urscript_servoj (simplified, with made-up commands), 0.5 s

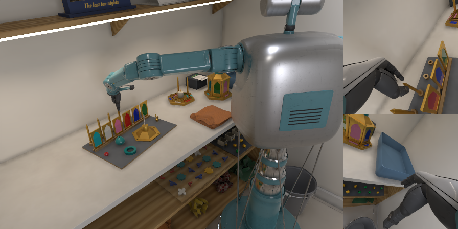R joints 10 25 -5 139 18 -101 23, 399 -253 142, 0 0 -100, 100 0 0, 96, tips 15 -12 123, 21 106 124, 4 106 125. L joints 77 103 -102 68 134 -29 -41, 308 744 132, 5 2 -100, -95 -31 -5, 10, tips 15 -30 124, 16 -64 126, 6 -44 75. Torso joints 349. Base. Camera -878 512 733, 87 -4 -50, -8 -100 -6
right: servoj([0.1720, 0.4435, -0.0936, 2.4226, 0.3216, -1.7693, 0.3960])
right: rq_move(0)
right: set_thumb([0.015, -0.012, 0.123])
right: set_index([0.021, 0.106, 0.124])
right: set_middle([0.004, 0.106, 0.125])
left: servoj([1.3382, 1.7945, -1.7736, 1.1868, 2.3403, -0.5089, -0.7200])
left: rq_move(230)
left: set_thumb([0.015, -0.030, 0.124])
left: set_index([0.016, -0.064, 0.126])
left: set_middle([0.006, -0.044, 0.075])
set_torso([0.349])
set_base([0.000, 0.000, 0.0000])

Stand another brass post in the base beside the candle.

left: servoj([1.3785, 1.7619, -1.8779, 1.1548, 2.4444, -0.4659, -0.8098])
left: set_thumb([0.015, -0.029, 0.124])
set_base([0.000, 0.000, 0.0001])
